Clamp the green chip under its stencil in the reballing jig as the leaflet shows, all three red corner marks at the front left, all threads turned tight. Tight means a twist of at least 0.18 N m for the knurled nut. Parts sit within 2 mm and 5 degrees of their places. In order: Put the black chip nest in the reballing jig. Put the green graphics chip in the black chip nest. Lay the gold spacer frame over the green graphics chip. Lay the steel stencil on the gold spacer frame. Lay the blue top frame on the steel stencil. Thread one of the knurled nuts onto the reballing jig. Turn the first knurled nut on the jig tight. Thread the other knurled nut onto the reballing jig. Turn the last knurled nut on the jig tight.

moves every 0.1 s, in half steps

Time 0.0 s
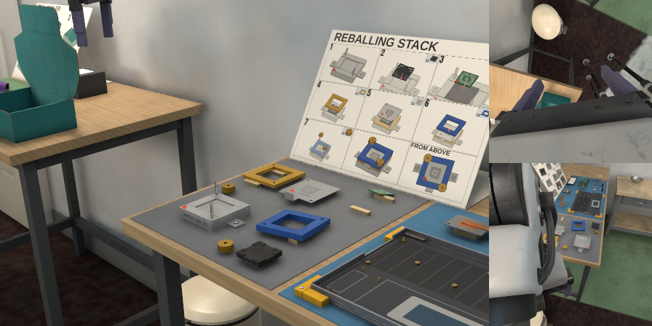C521 R417552593500600500473500404110e336525619

hold
hold
B502498501
B503495503
B505492505
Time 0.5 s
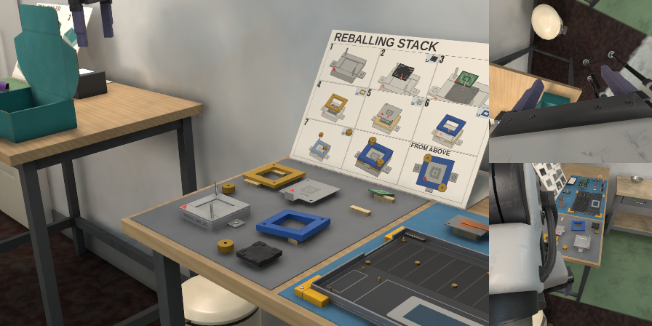C521 R417552592500600500474500404110e336525619

B506489506
B508487506
B509485508
B511482509
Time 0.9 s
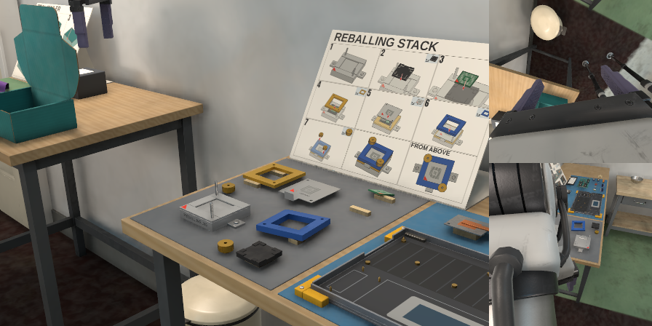C521 R418552589500600500476500403110e337525614

B512480511
B514478512
B515476513
B516473514
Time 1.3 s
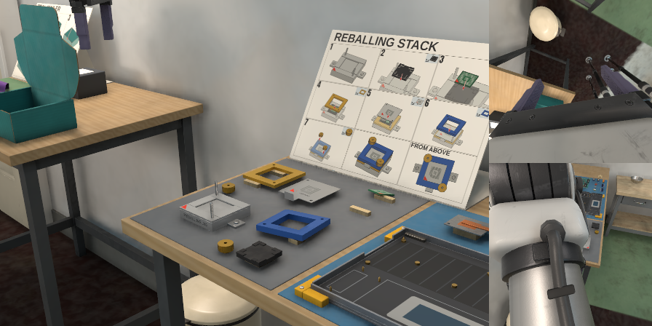C521 R420552583500600500479500402110e338525605

B518471515
B519470516
B520468518
B521466519
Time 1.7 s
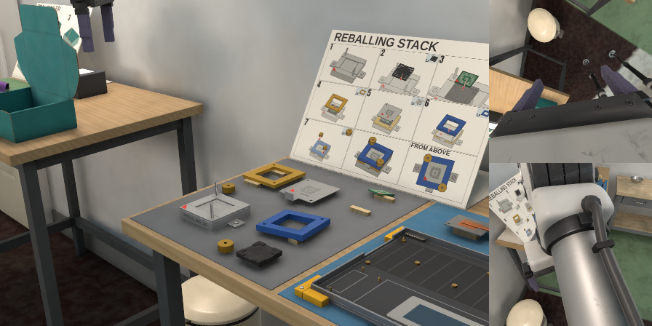C521 R423552575500600500485500401110e339525593

B522465519
B523463520
B524462521
B525460521
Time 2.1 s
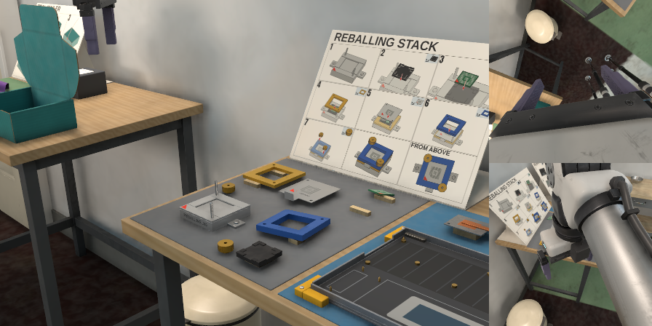C521 R426552566500600500491500400110e342525579

B526459522
B527458523
B527457523
B527457523
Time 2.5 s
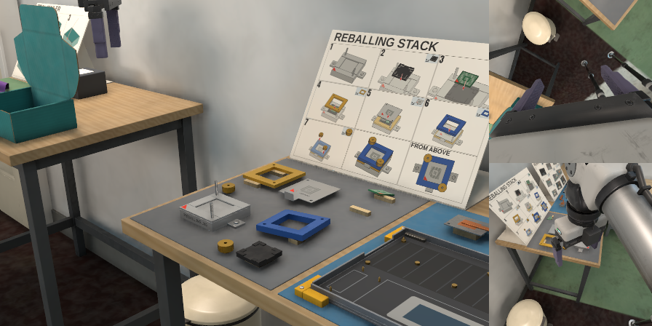C521 R432552555500600500498500400110e346525563

B528456524
B529455524
B529455524
B528455524
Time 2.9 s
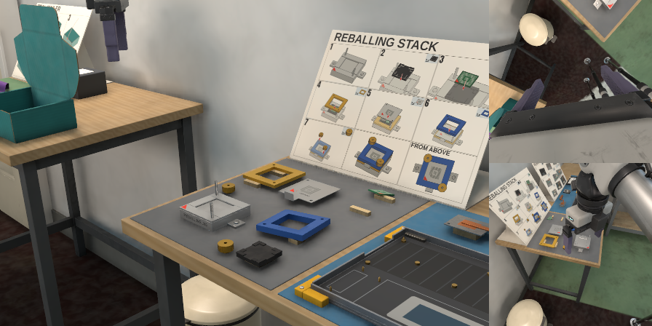C521 R438552544500600500505500400110e352525546

B528455525
B528455525
B529456524
B528456524
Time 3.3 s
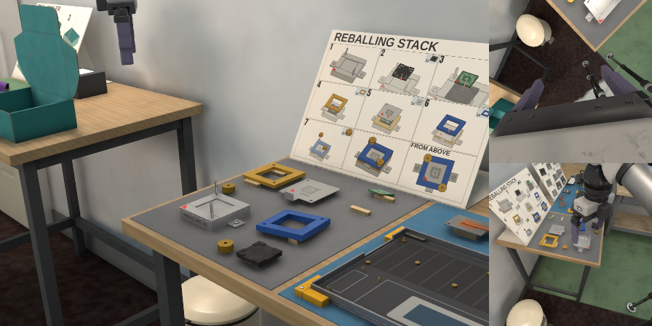C521 R445552535500600500512500401110e359525530

B528456524
B527456523
B527457523
B526459523
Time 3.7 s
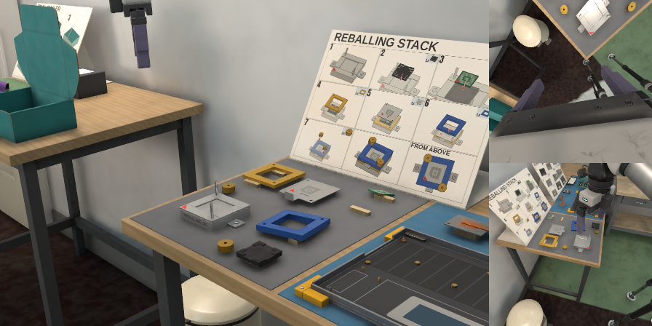C521 R452552525500600501520500402110e367525514

B526460522
B525461521
B524462520
B523463520
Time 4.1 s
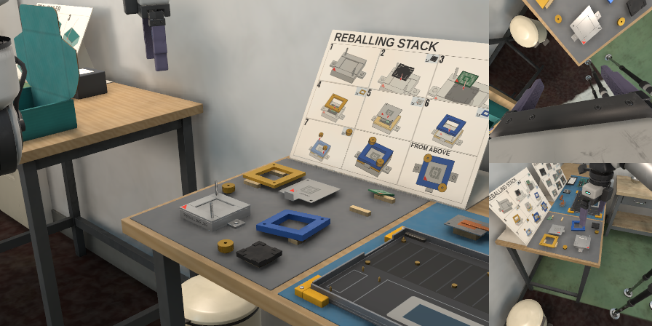C521 R459552518500600501526500403110e375525501

B522465519
B521467518
B519469517
B518470516
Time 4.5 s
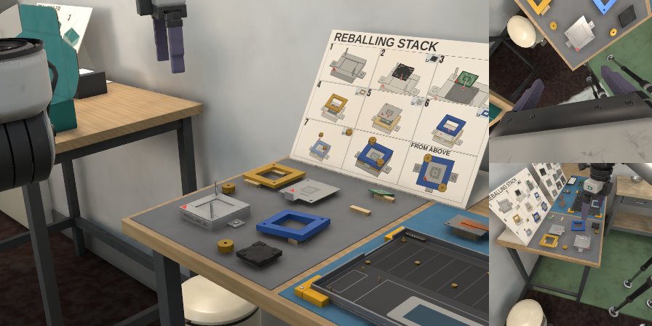C521 R466552512500600501531500405110e383525490

B517472515
B516474514
B515476513
B513479511
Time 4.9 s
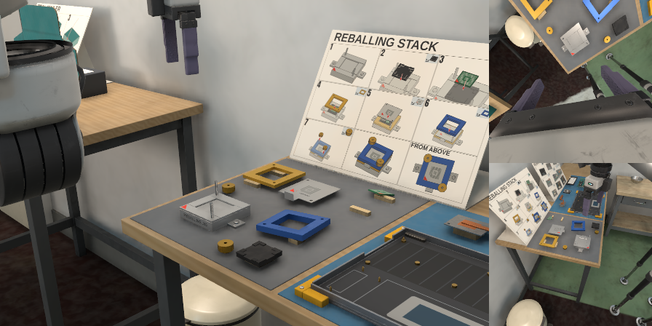C521 R471552507500600501535500406110e389525482

B512481510
B510483509
B509486508
B507488506
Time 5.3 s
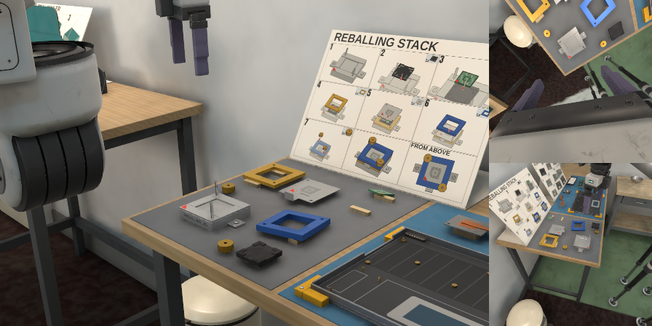C521 R474552504500600501537501407110e394525477

B506490505
B504493504
B503496503
hold
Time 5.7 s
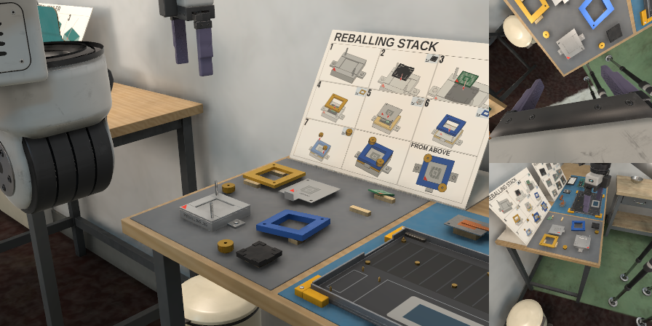C521 R475552504500600501538500408110e396525475

hold
hold
hold
R511522479500496500460e493480486
R523546456500490500460e492474483
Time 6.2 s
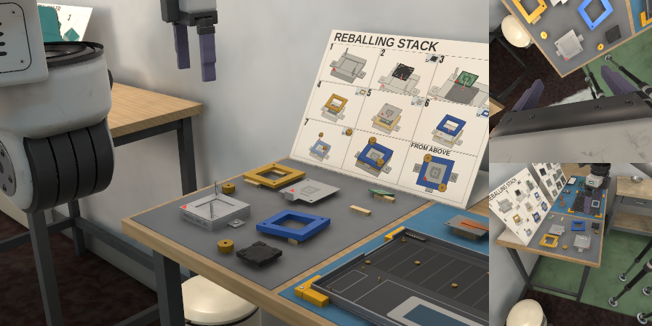C521 R477556501500600501540501409110e395523474

R530562441502486501460e496492494
R535570434502484501500
R537574433500484500470e510524517
R538574432501486498500
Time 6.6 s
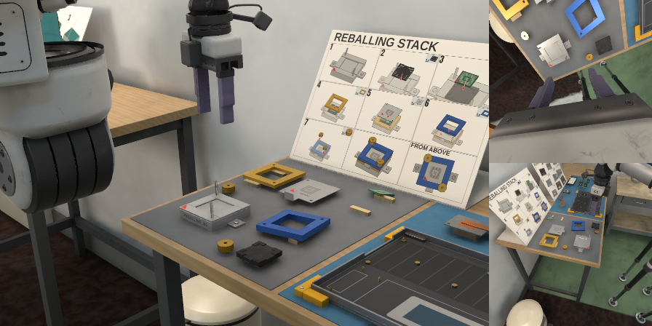C521 R485571487499600502551502414065e396524474

R537574429500486500500
R536572431500484500500
R536572431500484500500e538500523
R536572433501484498500
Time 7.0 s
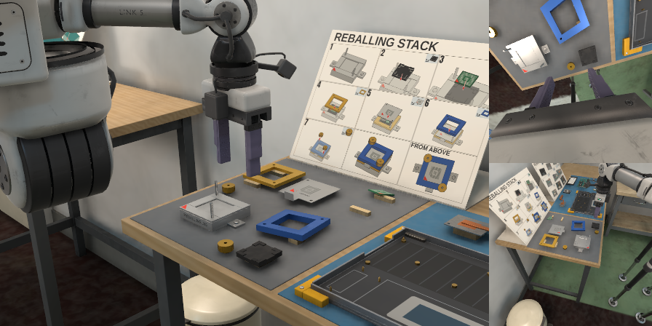C521 R493587471499600503561503421065e403526479

R534574436501486498500
R529576443500488500500
R518570464500492500500e541516522
R509556484
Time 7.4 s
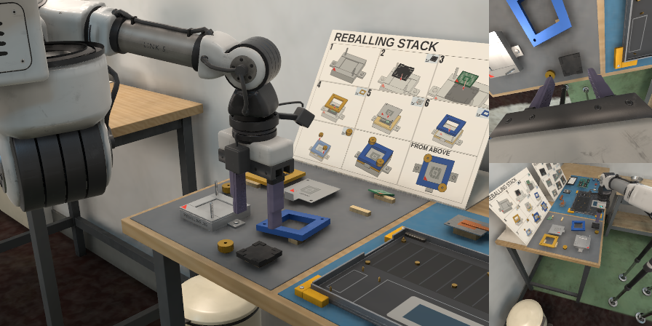C521 R498603462499600503567503426065e413528485

R502530494
R501510498
hold
hold
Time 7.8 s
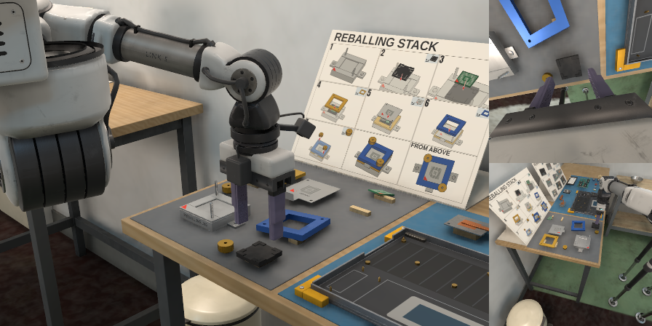C521 R498606461499600503567503426065e415530486

R498524504498498499500
R498546504494498498500
R500550504
R501540503
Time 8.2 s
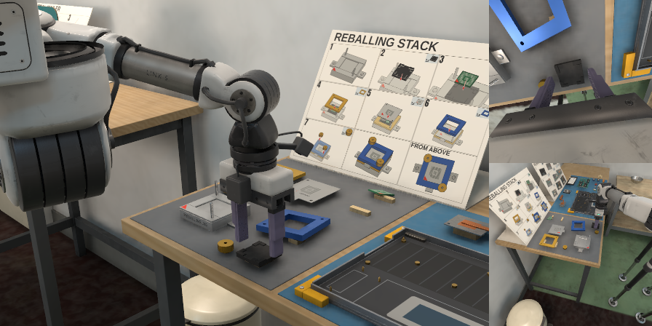C521 R498615462500600500567500426065e414536487

R500522500
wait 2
R500500500500500500460
R500500500500500500460
R500500500500500500460
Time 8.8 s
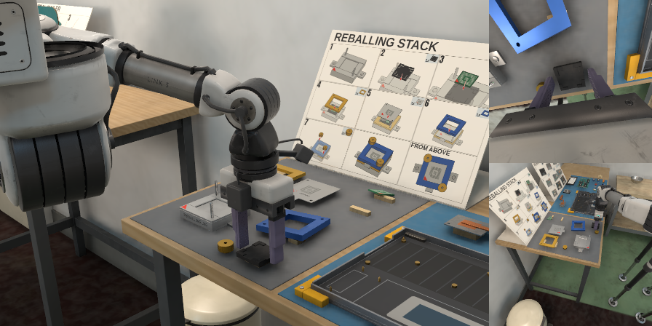C521 R498616462500600501567500426065e414537488

hold
R500500500500500500460
R500500500500500500490
R500500500500500500490
R500500500500500500490
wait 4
R500478500e495482496
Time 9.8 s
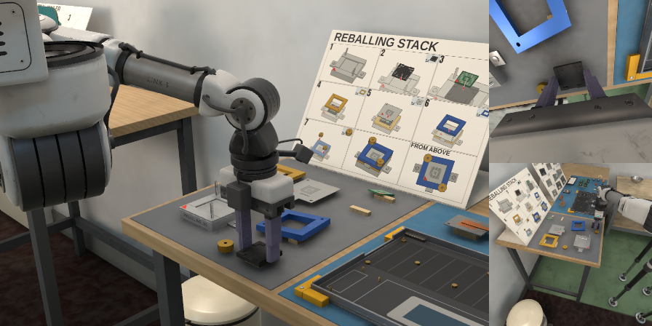C521 R498616462500600501567500426049e414537488

R500456500e495470491
R499446502
R497446507
R488450528
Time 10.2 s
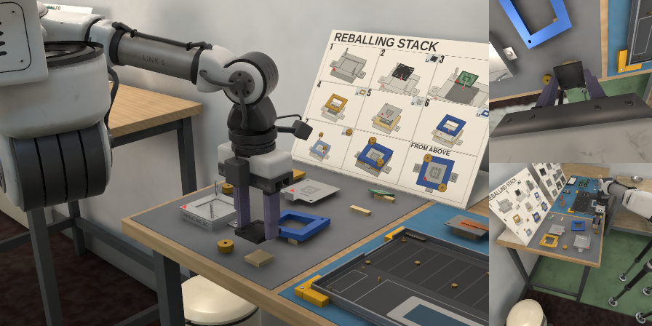C521 R498606463500600501567500426049e412531486

R478458551
R470476574e451498477
R464494589e451506477
R460502594e455512478
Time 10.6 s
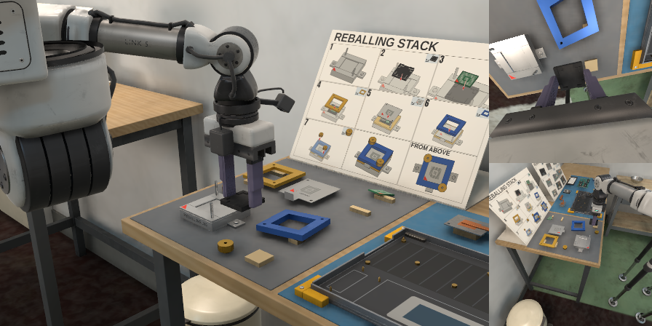C521 R492600477500600500567500426049e402531481

R459502596e462514482
R459500596e470514485
R461504590e479512489
R470524570e489514495
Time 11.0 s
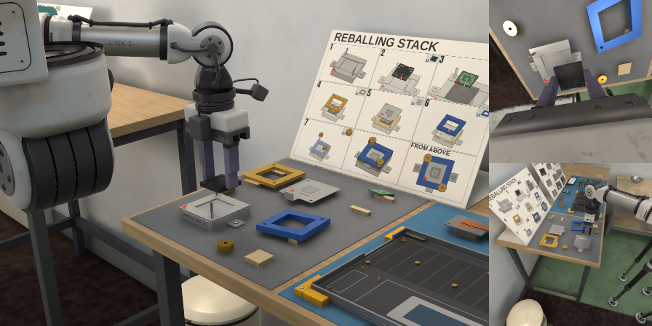C521 R483600498500600500567500426049e395534477

R480542546
R491550522
R499548508
R500530500
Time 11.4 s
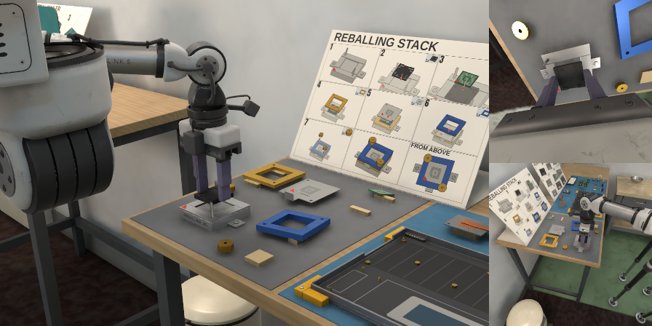C521 R480610504500600500567500426049e394540478

hold
hold
hold
R502504501
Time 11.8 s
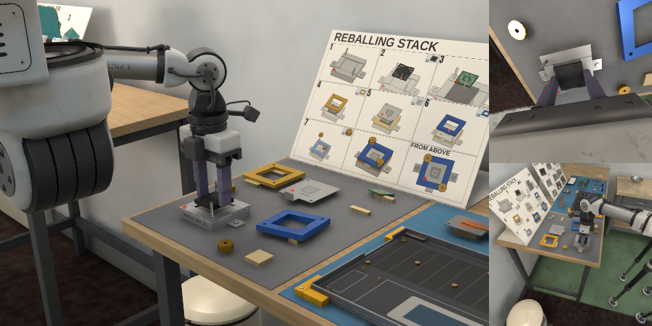C521 R480611504500600501567500426049e394540478

R501510503
R499510502
R500506500
R501504498
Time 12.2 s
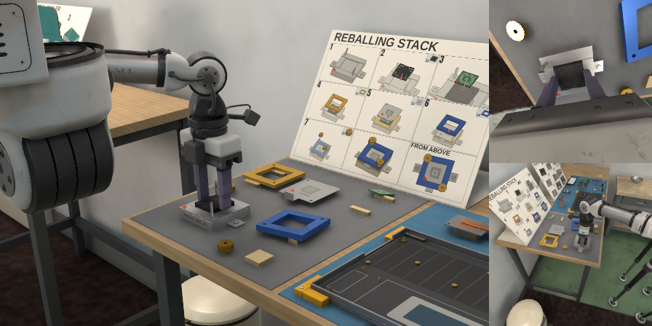C521 R480613504500600500567500426049e394541478

R503502497
R502502501
R501502503
R498502504
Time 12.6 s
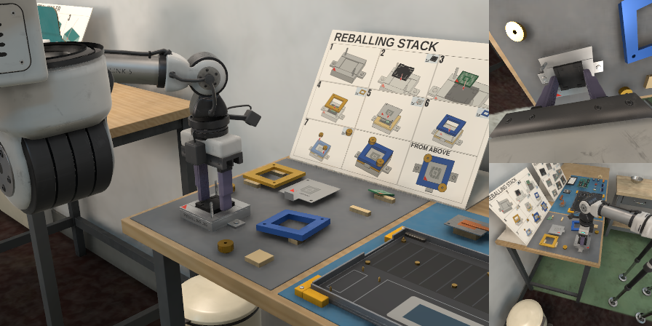C521 R480613505500600500567500426049e395542479

R497502503
R496502498
R497502497
R499502497
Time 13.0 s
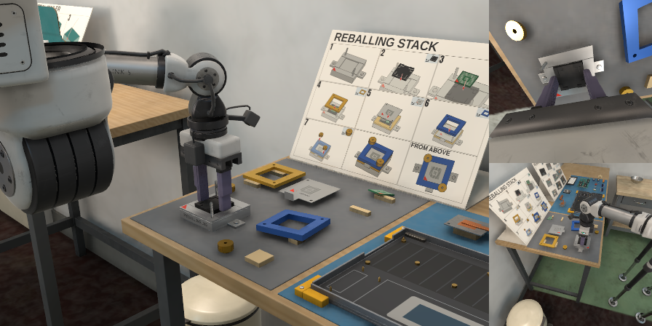C521 R480613504500600501567500426049e394542478

R500502500
hold
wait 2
R500500500500502500510
R500500500500502500509
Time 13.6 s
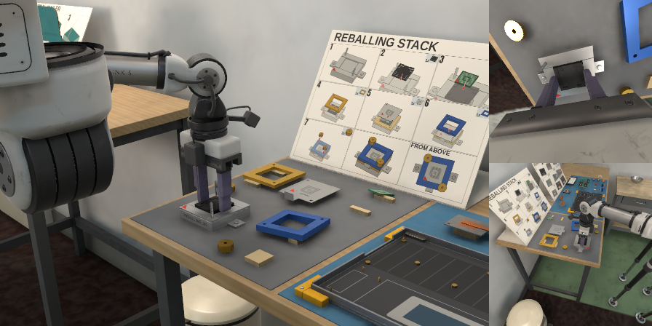C521 R480614504500600500567500426049e394542479

hold
hold
hold
hold
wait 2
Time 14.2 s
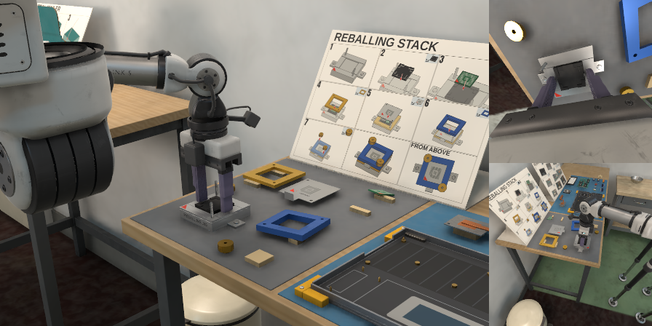C521 R480614504500600500567500426058e394542479

R500476500e499484497
R502452501e500472496
R510440502e509468499
R524444504497502501500e525470508
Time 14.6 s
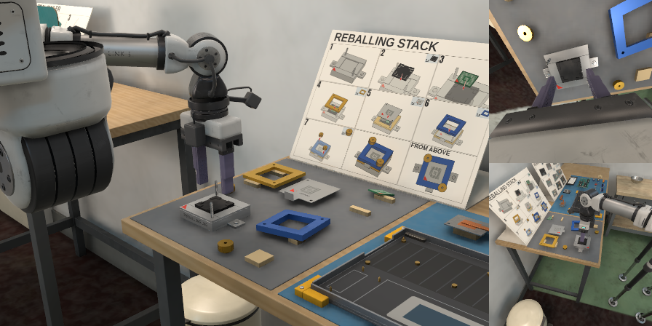C521 R481604505500600500567500425058e395537478

R554462510497504501500
R583484514497506501488
R597496518496508500500
R601500517496510500500e597506542
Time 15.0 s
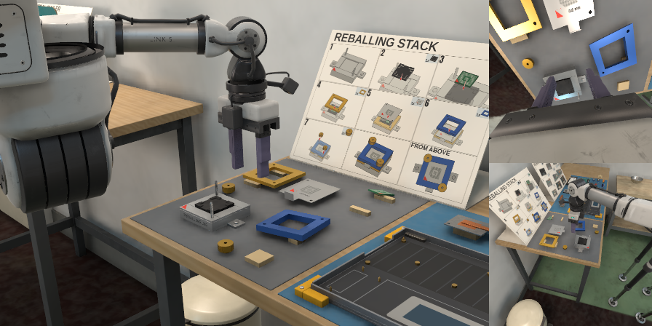C521 R499600508499600497563498422058e410536486

R600502517497510501500e601502535
R601502517497510501500e601506528
R601502519498508499500e602512522
R599502519498508499500e600512515
